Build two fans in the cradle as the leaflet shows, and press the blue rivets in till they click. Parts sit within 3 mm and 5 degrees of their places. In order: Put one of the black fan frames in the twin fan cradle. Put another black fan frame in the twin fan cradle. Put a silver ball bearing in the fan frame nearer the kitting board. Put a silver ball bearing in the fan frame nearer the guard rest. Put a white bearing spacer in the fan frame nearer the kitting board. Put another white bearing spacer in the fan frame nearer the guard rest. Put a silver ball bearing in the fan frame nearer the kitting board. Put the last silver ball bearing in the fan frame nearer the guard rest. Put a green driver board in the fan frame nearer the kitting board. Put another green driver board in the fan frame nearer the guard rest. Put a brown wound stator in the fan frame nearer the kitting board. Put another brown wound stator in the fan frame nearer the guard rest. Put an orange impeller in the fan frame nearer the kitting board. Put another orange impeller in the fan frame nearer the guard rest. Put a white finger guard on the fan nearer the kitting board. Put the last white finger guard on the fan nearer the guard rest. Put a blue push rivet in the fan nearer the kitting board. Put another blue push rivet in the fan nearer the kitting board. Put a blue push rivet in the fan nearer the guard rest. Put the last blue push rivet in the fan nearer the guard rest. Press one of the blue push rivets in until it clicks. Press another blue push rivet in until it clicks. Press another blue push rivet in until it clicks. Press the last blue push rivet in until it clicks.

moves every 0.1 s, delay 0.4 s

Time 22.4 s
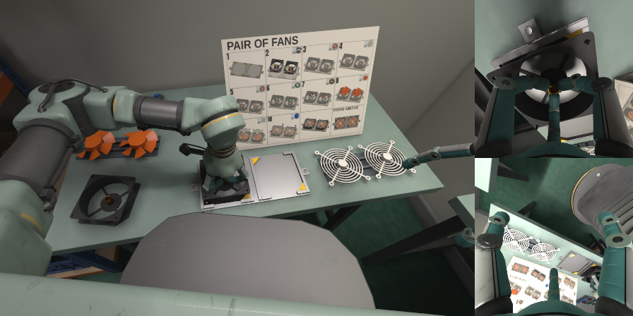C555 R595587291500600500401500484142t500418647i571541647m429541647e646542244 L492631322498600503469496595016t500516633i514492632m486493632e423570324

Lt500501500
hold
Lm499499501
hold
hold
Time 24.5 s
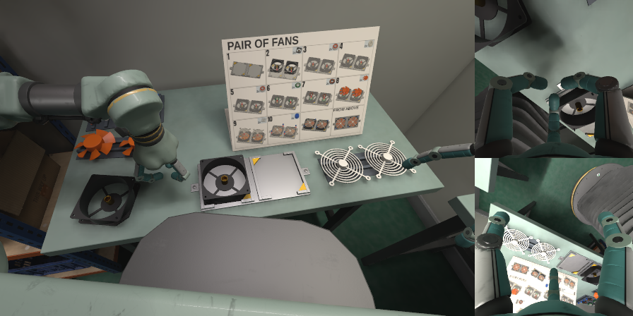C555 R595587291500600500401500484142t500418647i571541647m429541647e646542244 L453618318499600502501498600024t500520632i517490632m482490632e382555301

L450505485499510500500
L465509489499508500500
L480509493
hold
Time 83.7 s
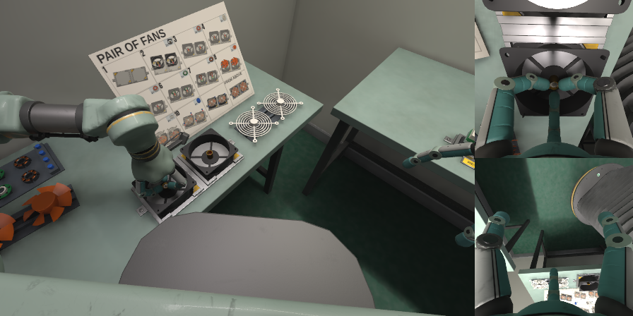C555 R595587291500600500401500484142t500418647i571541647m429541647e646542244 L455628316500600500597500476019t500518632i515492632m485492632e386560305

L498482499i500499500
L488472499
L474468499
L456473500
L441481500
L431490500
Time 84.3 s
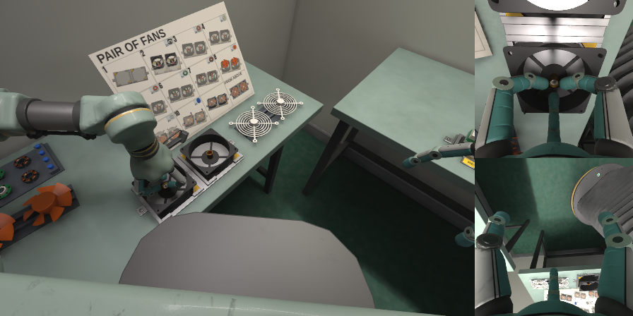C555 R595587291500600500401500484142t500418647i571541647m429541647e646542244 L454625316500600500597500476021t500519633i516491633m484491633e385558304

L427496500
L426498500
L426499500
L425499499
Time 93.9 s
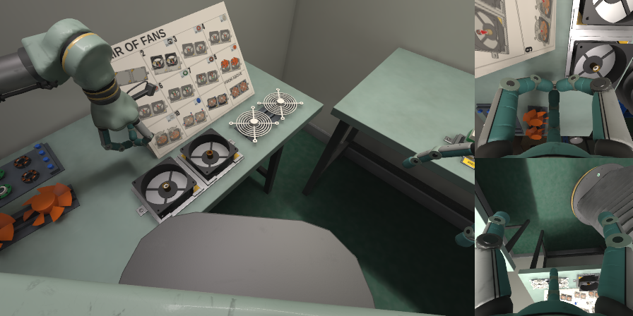C555 R595587291500600500401500484142t500418647i571541647m429541647e646542244 L442608336500600500597500476007t500513632i509495632m490495632e382554301

L570507510m507503496
L559518508
L545527506
L527532503
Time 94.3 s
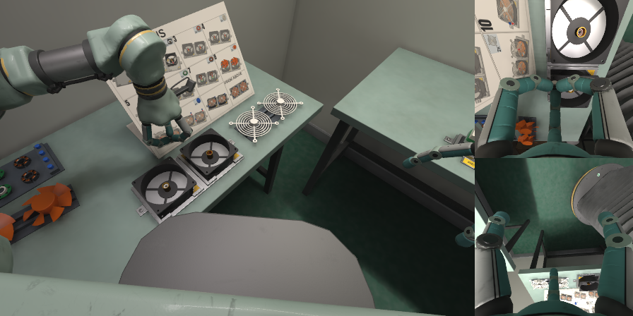C555 R595587291500600500401500484142t500418647i571541647m429541647e646542244 L464609340500600500597500476007t500512632i510496632m489497632e399555315

L513528501
L503520500
L500510499
hold
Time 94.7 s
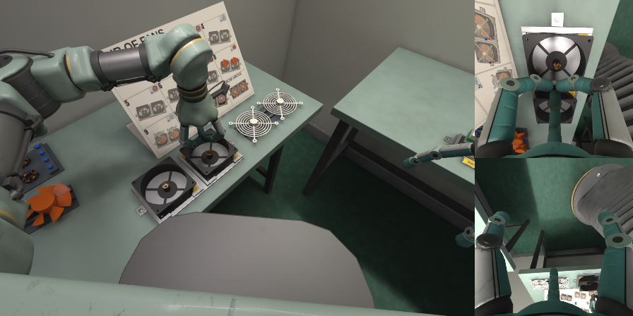C555 R595587291500600500401500484142t500418647i571541647m429541647e645542244 L480615342500600500597500476007t500512632i510496632m489496632e413559322

hold
hold
Lt500494496m508502496
hold
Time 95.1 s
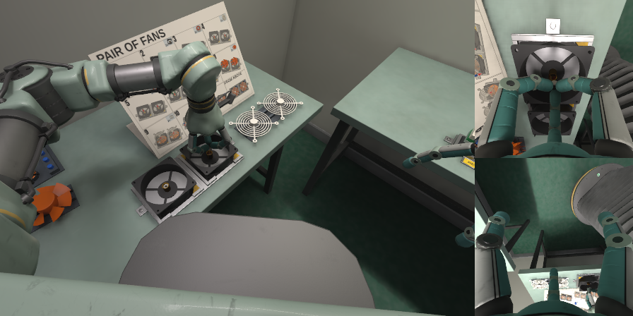C555 R595587291500600500401500484142t500418647i571541647m429541647e646542244 L482621343500600500597500476007t500512632i510496632m489496632e414563322

L498499499
L497499499
hold
Lm508504494
hold
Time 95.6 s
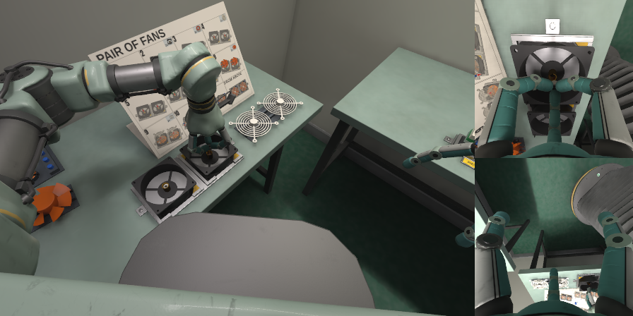C555 R595587291500600500401500484142t500418647i571541647m429541647e646542244 L482621343500600500597500476007t500512631i510496632m490495633e414563322

hold
L498505500
L497510500
L497514500
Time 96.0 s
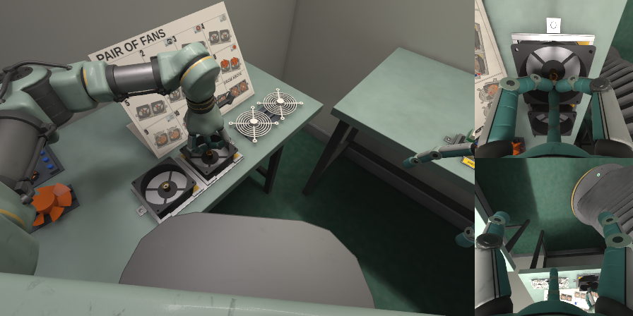C555 R595587291500600500401500484142t500418647i571541647m429541647e646542244 L481621343500600500597500476007t500512631i510496632m490495633e414563322

L498513499
L499511499
L499508499
L499506500
L499504499t500495497i493503495m508505493
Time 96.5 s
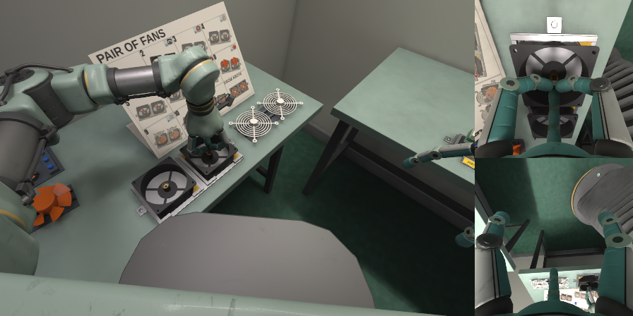C555 R595587291500600500401500484142t500418647i571541647m429541647e646542244 L481624343500600500597500476007t500512631i510496632m490495633e413565322

L499504499
L499504499
hold
hold
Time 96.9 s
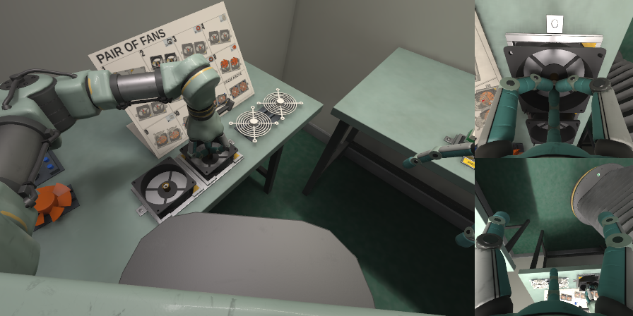C555 R595587291500600500401500484142t500418647i571541647m429541647e646542244 L481627343500600500597500476007t500512631i510496632m490495633e414566321

hold
hold
hold
Lt500498499i496501498m505503497
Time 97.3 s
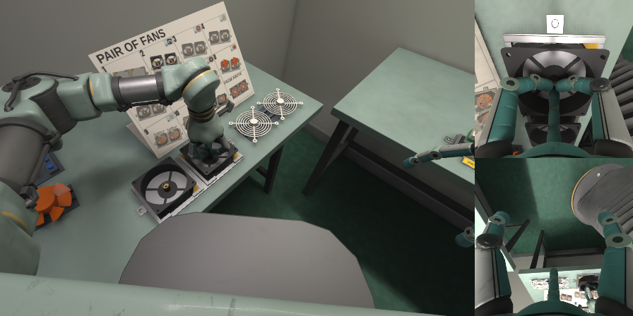C555 R595587291500600500401500484142t500418647i571541647m429541647e646542244 L481628343500600500597500476007t500512631i510496632m490495633e414567321

Lt500500499i500501500m500500501
Lt500501500i501499500m498499501
Lt500503500i503499500m497498500
Lt500504500i504498500m495497500
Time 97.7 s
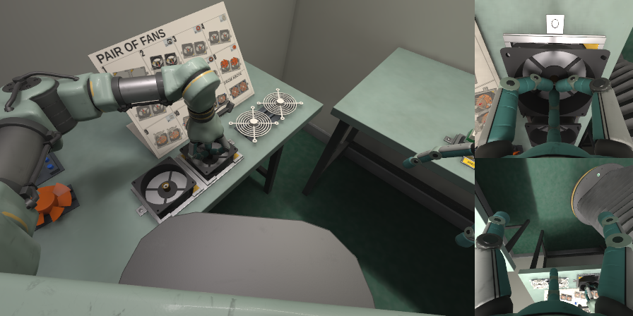C555 R595587291500600500401500484142t500418647i571541647m429541647e646542244 L481628343500600500597500476007t500512632i510496632m490495632e414567321

Lt500505500i505497500m494496500
Li504496500
Lt500502501
Lm499499500
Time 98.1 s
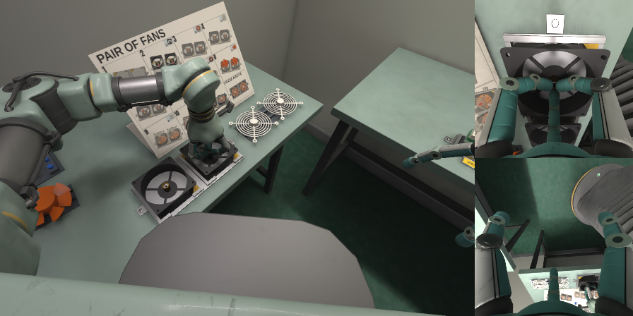C555 R595587291500600500401500484142t500418647i571541647m429541647e646542244 L481628343500600500597500476010t500514632i512495632m489494632e414567321

hold
hold
hold
L499490499
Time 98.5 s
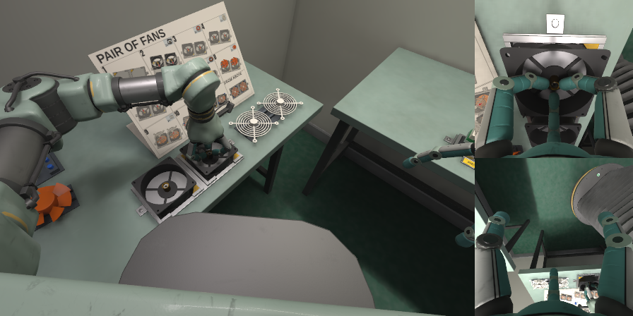C555 R595587291500600500401500484142t500418647i571541647m429541647e646542244 L481628343500600500597500476021t500518632i516491632m483491632e414567321

L499480499
L498463499e499481503
L495453498
L479452495
L459460490
L441474486
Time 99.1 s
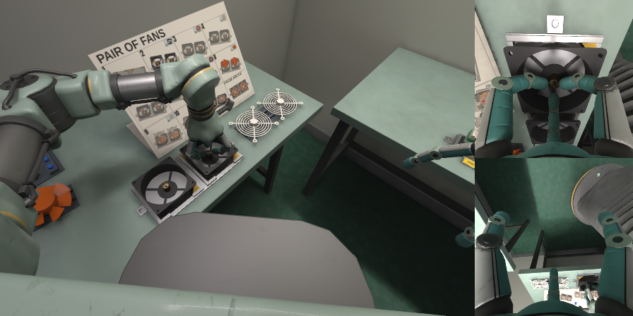C555 R595587291500600500401500484142t500418647i571541647m429541647e646542244 L481624343500600500597500476021t500518633i516491632m483491632e413565322

L430486484
L426494483
L425497482
L426498482
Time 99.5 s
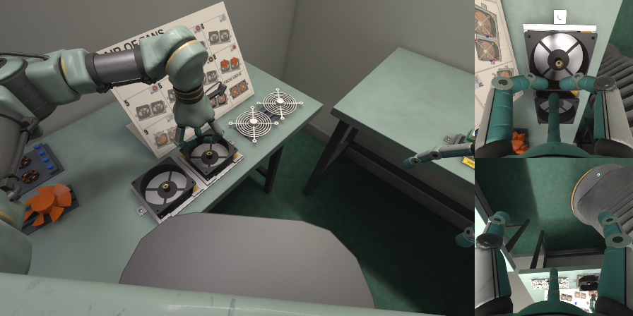C555 R595587291500600500401500484142t500418647i571541647m429541647e645542244 L472611341500600500597500476021t500518633i516491632m483491632e405557319

L426499482
L426499482
L425499482
L425499483
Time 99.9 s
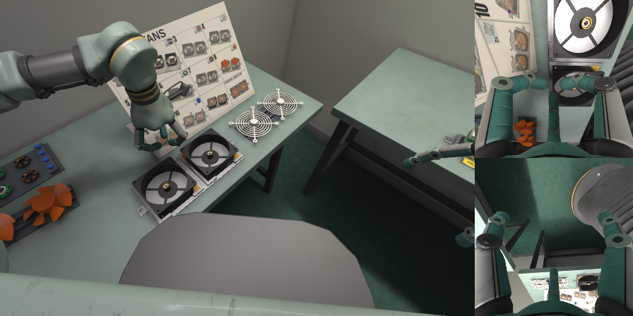C555 R595587291500600500401500484142t500418647i571541647m429541647e646542244 L450610336500600500597500476021t500518633i516491632m483491632e386554306

L425499483
L426499483
L426499483
L426499483
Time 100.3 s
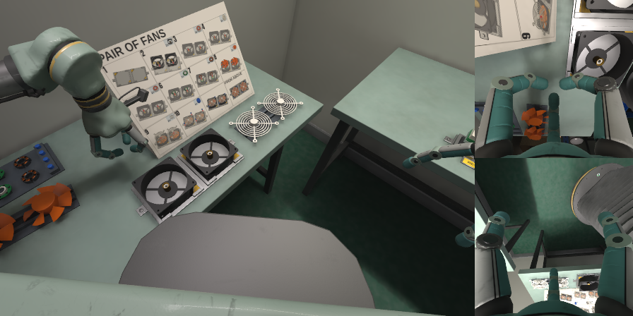C555 R596587291500600500401500484142t500418647i571541647m429541647e646542244 L425610330500600500597500476021t500518633i516491632m483491632e371552288

L426499482
L426499482
L426499482
L426499482
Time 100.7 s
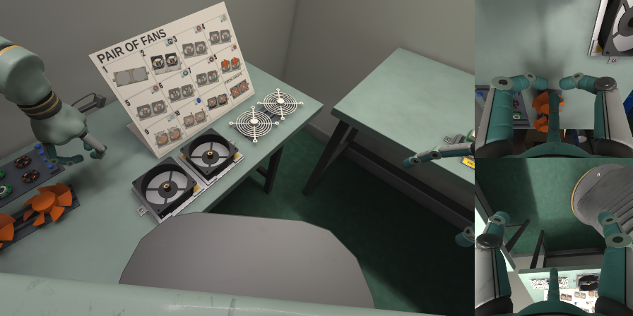C555 R596587291500600500401500484142t500418647i571541647m429541647e646542244 L405610326500600500597500476021t500518633i516491632m483491632e362551270

L425498482
L425498482
L426498482
L426499483
